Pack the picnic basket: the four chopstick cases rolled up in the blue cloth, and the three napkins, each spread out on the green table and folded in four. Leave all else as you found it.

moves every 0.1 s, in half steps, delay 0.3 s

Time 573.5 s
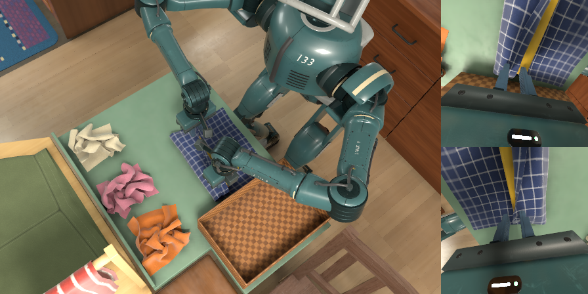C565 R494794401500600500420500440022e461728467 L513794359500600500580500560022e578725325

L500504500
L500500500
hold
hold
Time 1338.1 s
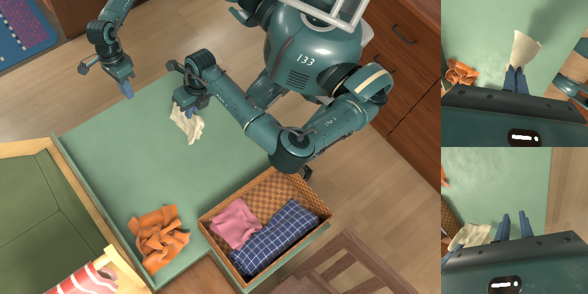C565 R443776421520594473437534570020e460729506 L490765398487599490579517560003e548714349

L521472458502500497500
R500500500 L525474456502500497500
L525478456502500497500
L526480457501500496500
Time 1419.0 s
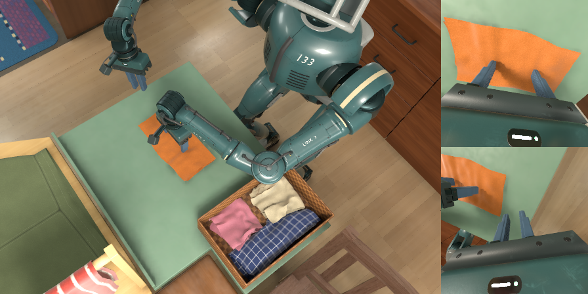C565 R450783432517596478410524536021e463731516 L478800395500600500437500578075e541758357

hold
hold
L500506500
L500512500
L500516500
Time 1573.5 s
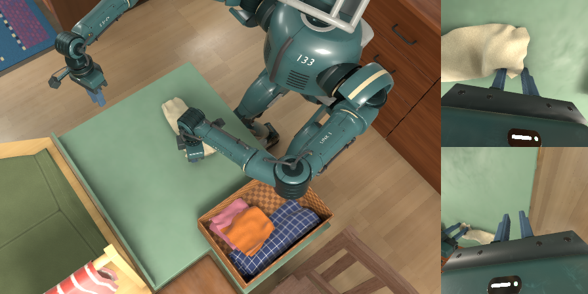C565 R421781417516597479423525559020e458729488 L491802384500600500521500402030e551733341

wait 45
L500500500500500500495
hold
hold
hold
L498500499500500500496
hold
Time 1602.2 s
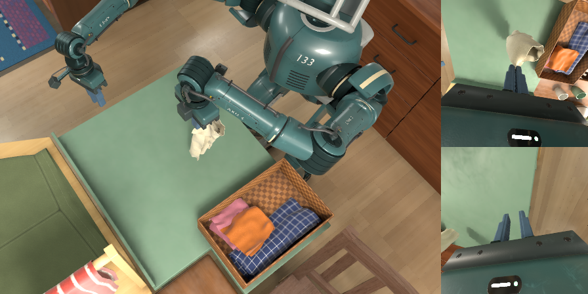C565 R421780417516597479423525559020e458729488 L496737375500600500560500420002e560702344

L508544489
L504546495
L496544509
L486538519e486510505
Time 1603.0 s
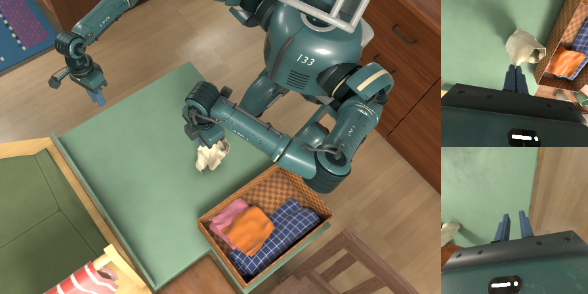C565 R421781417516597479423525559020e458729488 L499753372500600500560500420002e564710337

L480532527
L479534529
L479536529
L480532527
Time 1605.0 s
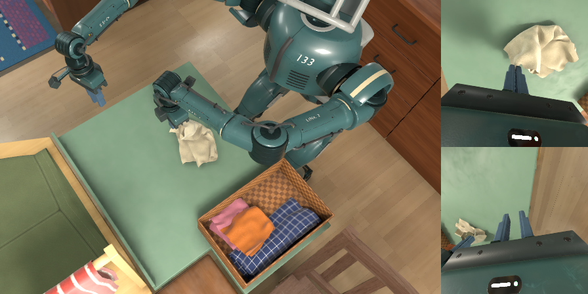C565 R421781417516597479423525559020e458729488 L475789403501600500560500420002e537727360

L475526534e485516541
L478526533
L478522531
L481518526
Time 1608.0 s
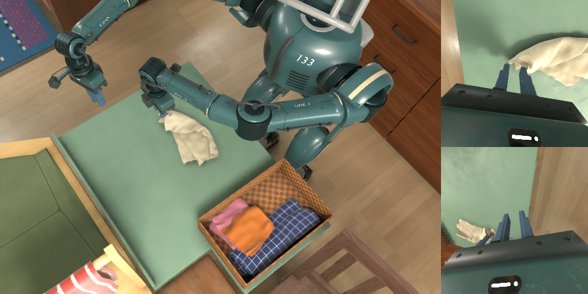C565 R421781417516597479423525559020e458729488 L465792417500600500561500420022e529733378

L533482445500490500500e529476437
L533486445500490500500
L533488445501490498500
L535490446501490498500
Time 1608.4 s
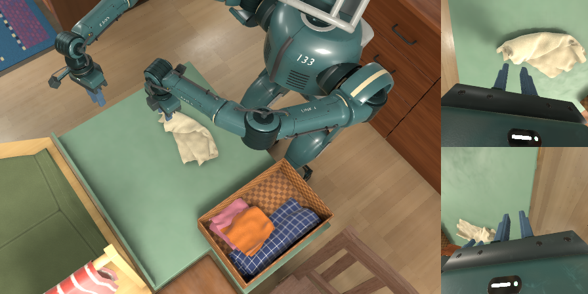C565 R421780417516597479423525559020e458729488 L471785408499600500564500423025e533726369

L534494443498488499500
L533496445498488499503
L533498445501488498500e536490454
L533498442501486498500
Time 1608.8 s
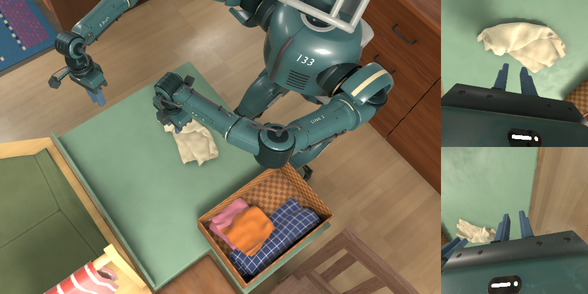C565 R421781417516597479423525559020e458729488 L478782396499600500570500429025e540723356

L533500442500484500500
L531502444498484499500
L531500444498482499500
L531500444500482500500
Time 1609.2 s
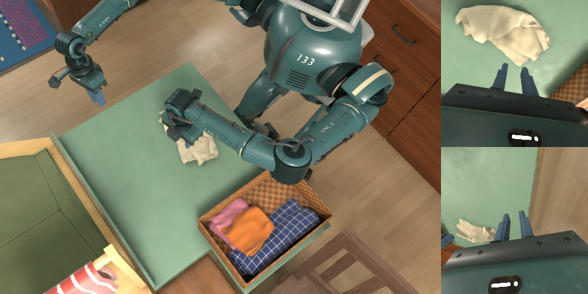C565 R421780417516597479423525559020e458729488 L486782384500600500577500436028e548722346

L531500441500480500500e545494466
L530500442501480498500e541496471
L525498449501482498500e538496476
L523500455498484499500
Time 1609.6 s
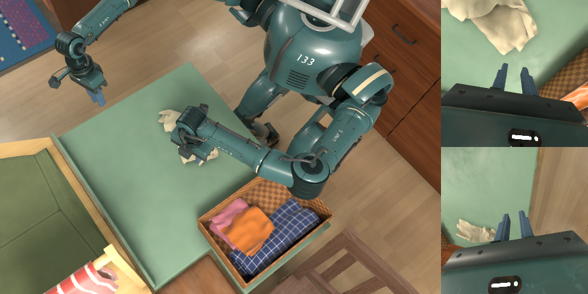C565 R421781417516597479423525559020e458729488 L493782372499600500585501447028e558722337

L515500469498488499500
L510500480500492500500
hold
hold
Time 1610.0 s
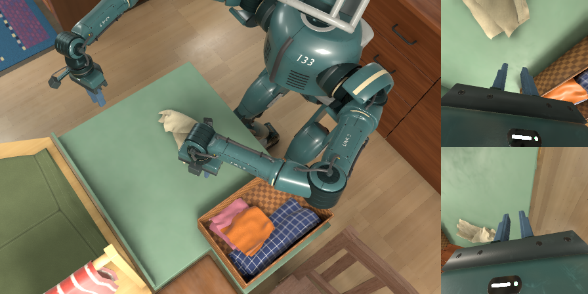C565 R421780417516597479423525559020e458729488 L498782361500600500591500459028e566721332

hold
hold
L502502501500496500500
L502504504500492500500
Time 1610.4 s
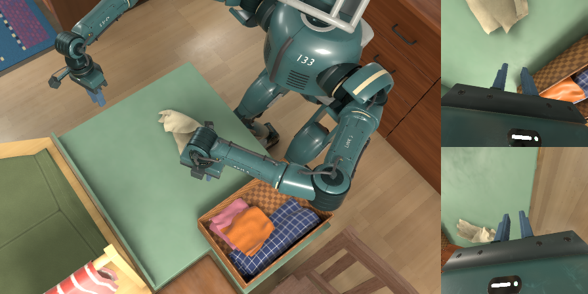C565 R421780417516597479423525559020e458729488 L499782359500600500592500461028e568721330

L503508510500484500500
L504510515500478500500
L506512519498472499500
L506514522498468499500
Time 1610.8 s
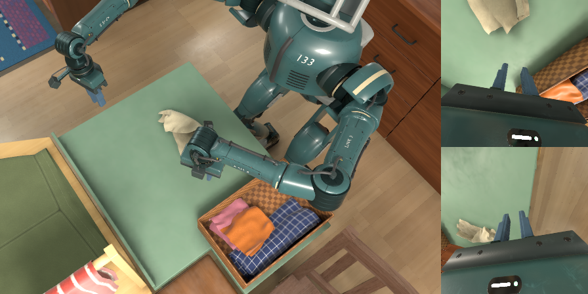C565 R421780417516597479423525559020e458729488 L499782360500600500594500465028e568721330

L506514522500464500500
L505514521500464500497
L505514521500466500500e494494505
L503514522500466500500
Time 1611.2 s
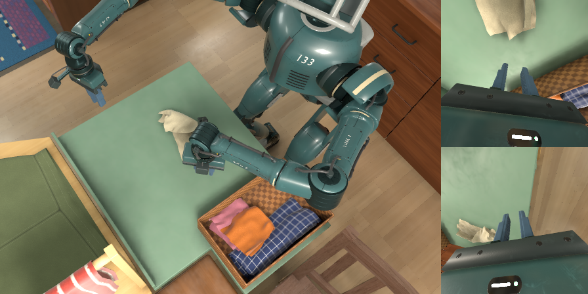C565 R421781417516597479423525559020e458729488 L500785364500600499599500487028e567722331

L503514522500466500500
L502516521500466500500
L502514521500466500500
L502514521500466500500
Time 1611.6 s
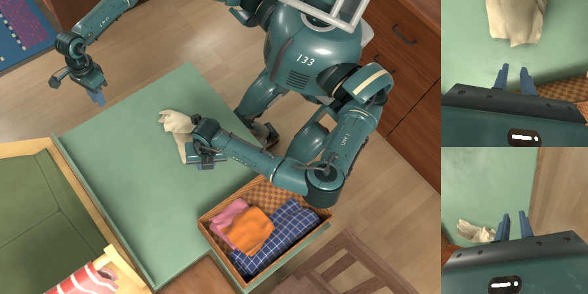C565 R421780417516597479423525559020e458729488 L501788369500600499599500513025e565721332

L502514521501466498500
L500514520501466498500e488496509
L500514520500468500500
L500510517500474500500
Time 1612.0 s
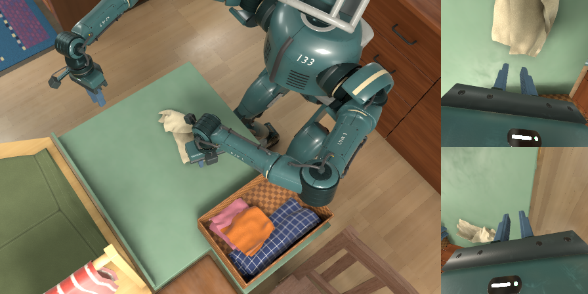C565 R421781417516597479423525559020e458729488 L501792374500600499592500538025e563722333

L499508512500482500500
L500506507500488500500
L500502503
hold
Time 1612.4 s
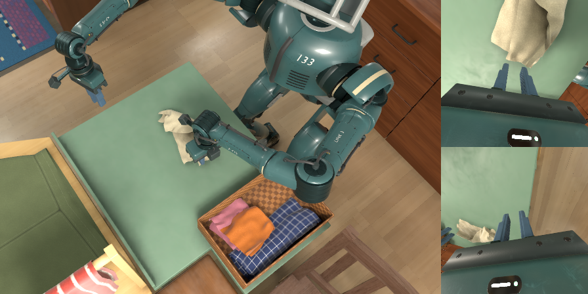C565 R421781417516597479423525559020e458729488 L501794378500600500582500557025e560722335

hold
L500502500
L500504500
L500510500
L497514500
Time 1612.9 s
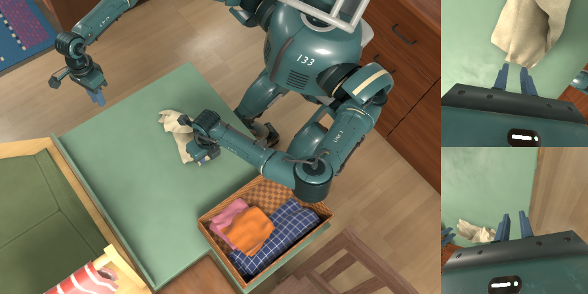C565 R421781417516597479423525559020e458729488 L501795378500600500580500560025e560722335

L497516500
L497518500
L498516499
L498514499502500501497
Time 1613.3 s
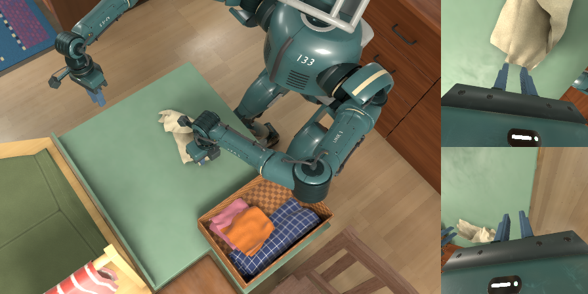C565 R421780417516597479423525559020e458729488 L501796378500600500580500560025e559723336

L499510502
L499506502
hold
hold
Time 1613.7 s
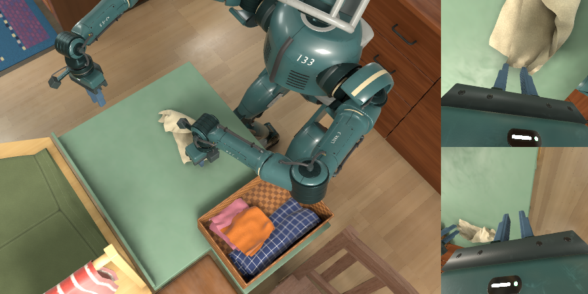C565 R421781417516597479423525559020e458729488 L501800378500600500580500560025e559725335

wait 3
L500502500
L500506500
L501510498
L500510500
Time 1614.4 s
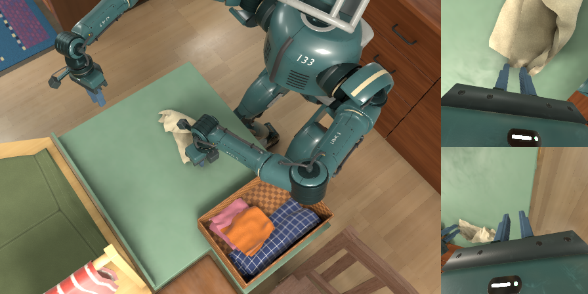C565 R421781417516597479423525559020e458729488 L500801378500600500580500560022e559726336

L500510500
L500512500
L500510500
L500508500
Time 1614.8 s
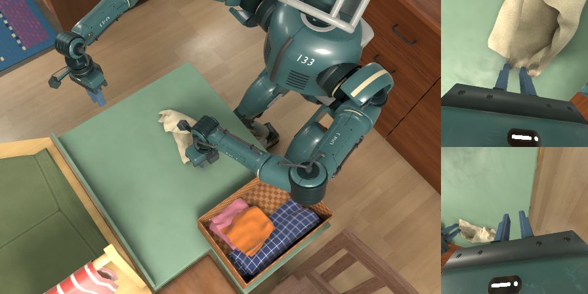C565 R421780417516597479423525559020e458729488 L500802378500600500580500560022e558727335

L500506500
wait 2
L500506500499500502497
hold
L501504498
L501504498498500499497
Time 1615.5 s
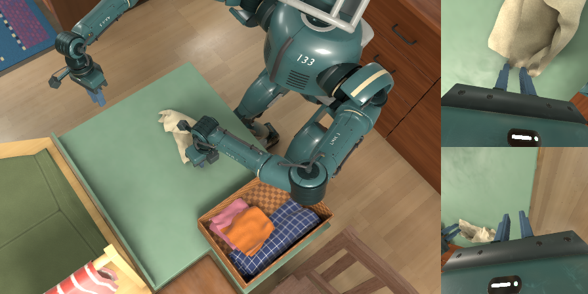C565 R421780417516597479423525559020e458729488 L500802378500600500580500560023e558727335

L501504498498500499490
hold
L500506497500500500510
hold
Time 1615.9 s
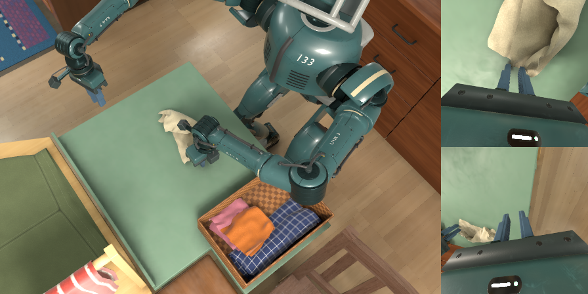C565 R421780417516597479423525559020e458729488 L501802378500600500580500560013e558727335

L500504500
hold
L502506501500500500496
hold
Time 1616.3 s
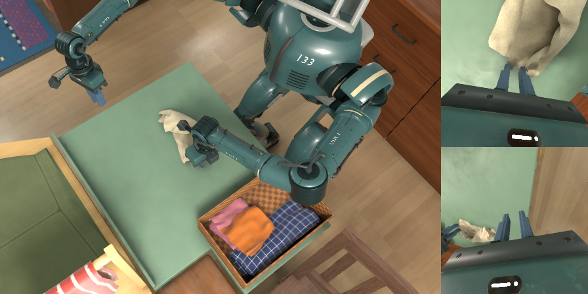C565 R421780417516597479423525559020e458729488 L500802378500600500580500560019e559727335

L503504500
hold
L501506498498500499496
hold
hold
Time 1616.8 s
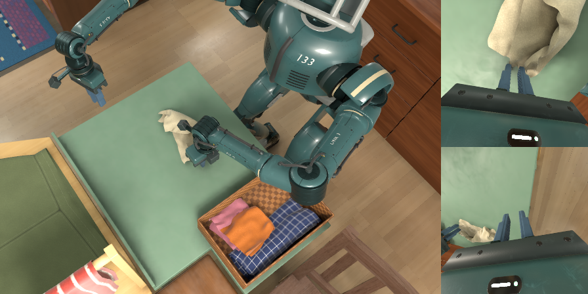C565 R421780417516597479423525559020e458729488 L501802378500600500580500560015e559727335

L501504498500500500500
L501506498500500500497
hold
hold
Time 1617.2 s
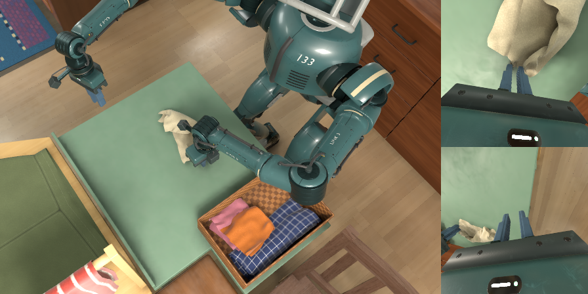C565 R421780417516597479423525559020e458729488 L501802378500600500580500560011e559727335

L500504497
L501504498500500500497
hold
hold
L501506498
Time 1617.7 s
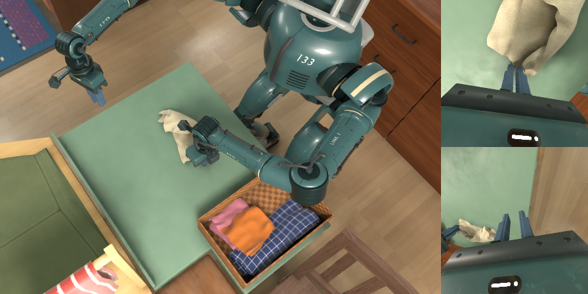C565 R421780417516597479423525559020e458729488 L501802378500600500580500560003e559727335

hold
hold
hold
hold
hold
L501504498
hold
hold
L500506500
hold
hold
hold
hold
L501504498
hold
hold
L500506500
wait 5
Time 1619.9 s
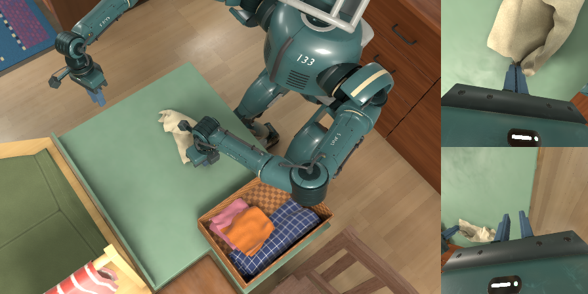C565 R421780417516597479423525559020e458729488 L501802378500600500580500560002e559727335

L501504498
hold
hold
L500506500
hold
hold
hold
hold
hold
hold
L501504498
hold
hold
L500506500
hold
hold
hold
hold
hold
L500504500
hold
hold
L501506498
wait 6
L501504498
hold
hold
L501502498
L501498498
L503492500498498499500
L502482501
L503476502
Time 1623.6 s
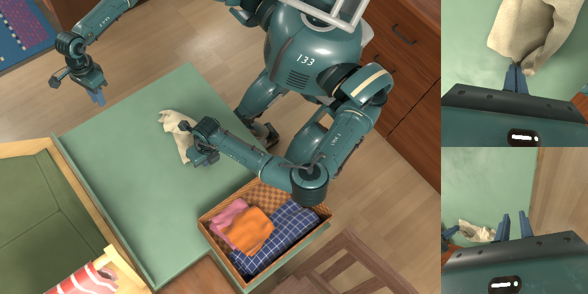C565 R421780417516597479423525559020e458729488 L501802378500600500580500560002e559727335

L505474504
L509476504
L509476504
L511476505
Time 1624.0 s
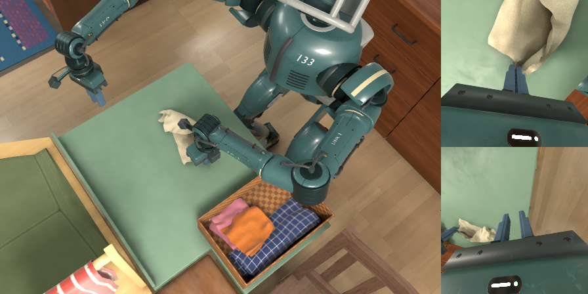C565 R421780417516597479423525559020e458729488 L501799378500600500580500561002e560725335

L514478508
L517482507
L517482507
L518482509500500497500
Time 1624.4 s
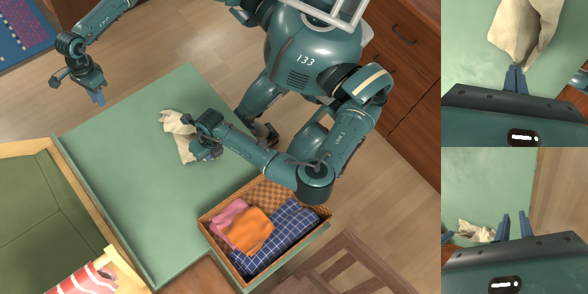C565 R421780417516597479423525559020e458729488 L503793379500600500580500561002e561723334

L518484509
L518488509500500500500e508486499
L517490507e508486499
L511494505
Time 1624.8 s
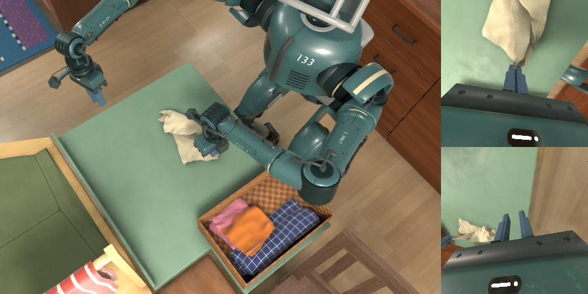C565 R421780417516597479423525559020e458729488 L507789381501600499580500561002e563720334

L505496504
L503498502
hold
hold
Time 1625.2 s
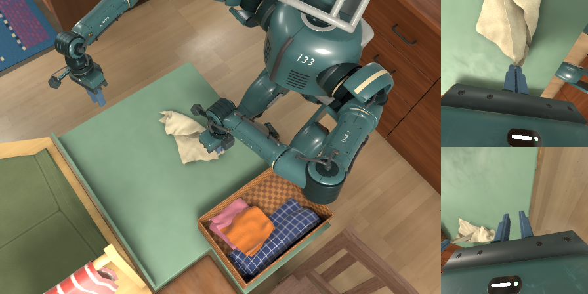C565 R421780417516597479423525559020e458729488 L511787382500600499580500561002e565718333

hold
R505500496500498503500 L502500501
R512500491500494503500 L504500505
R523500482500488503500 L507498508499500502500
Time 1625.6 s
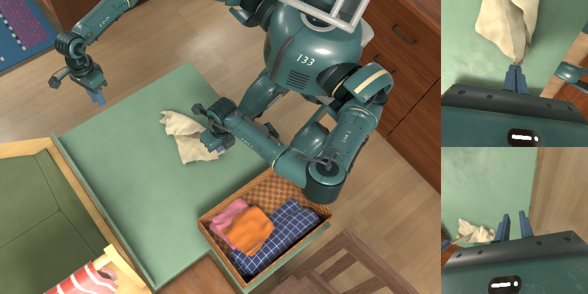C565 R421781417516597479423525559020e458729488 L511787383500600499580500561002e565718333

R535500473502482504500 L510498510
R543502465502478504500 L513496512499500502500
R550502462504476505503 L515496513498500503500
R553504462504476505500 L514496515
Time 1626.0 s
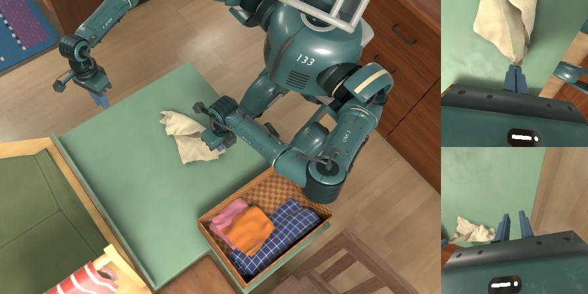C565 R425781414515597481419523554020e458729487 L512787384500600499580501561002e565717333

R552504463502474504500 L512498514498500503500
R553506465503474502500 L515498513
R553506465505474504500 L515498513499500502500
R555506466504474505500 L513498512499500504500
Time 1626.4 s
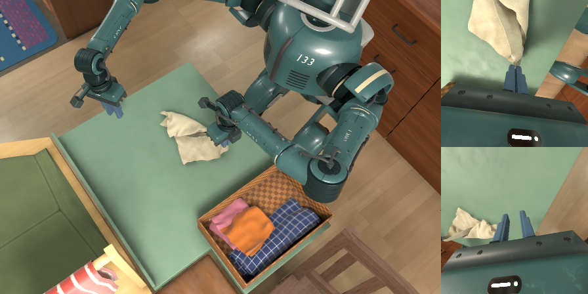C565 R436781406514598486410519539023e458728483 L515786387498600497580503561002e565716334

R555506466503476502503 L511500513
R556506467503476502500 L512500514498500503500
R556508467503474502500e508492466 L512500514
R554508470503474502500 L511500513499500502500
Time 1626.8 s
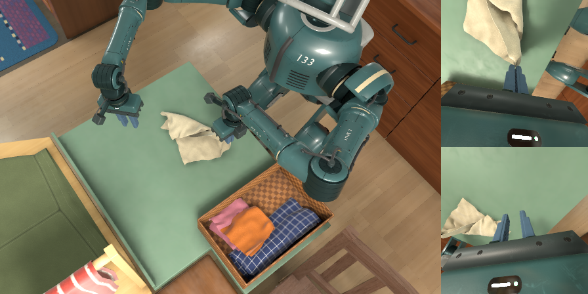C565 R447783399513599491403515521023e459728477 L518786390495600496579506560002e565715334

R554510470504476501500 L512500511499500502500
R557512470504476501500 L512500511498500503500
R558512471503476502503 L509502512498500503500e496488509
R557514473502476501500 L509502512
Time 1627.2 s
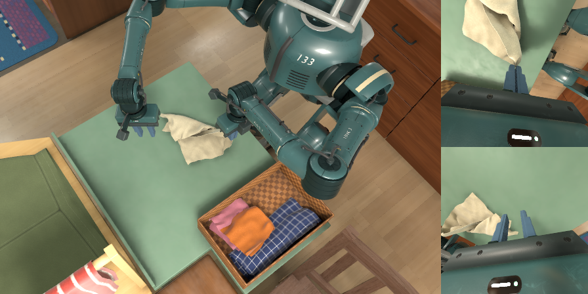C565 R460784392513599497401513503026e461727470 L520786392494600495579508560002e565714335

R556516474503476500500 L509502512499500502500
R558516475506476499500 L510502510498500503500
R557516477504478501500 L510502510498500503500
R553516479503480500500 L508504509
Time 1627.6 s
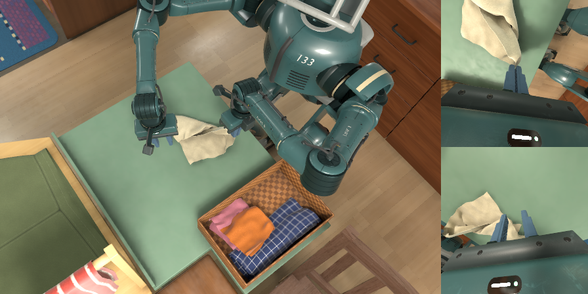C565 R472787386512599502402512485029e463727461 L522786395492599493579510560002e564712336

R543514485503482500500 L506504509499500502500
R531510488503486500500
R518506493 L503500502
R508502496500498500500 L502500501
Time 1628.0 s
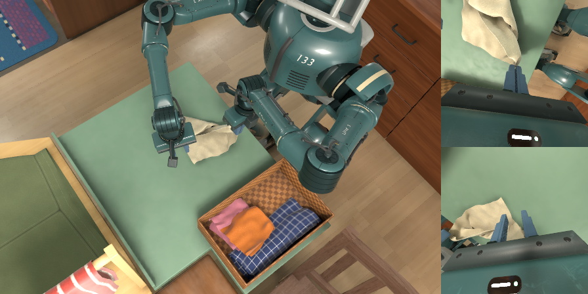C565 R484791382511599507406513470029e467729453 L524787397490599492579513560002e563711337

R503500500500498500500
hold
R500500500
hold
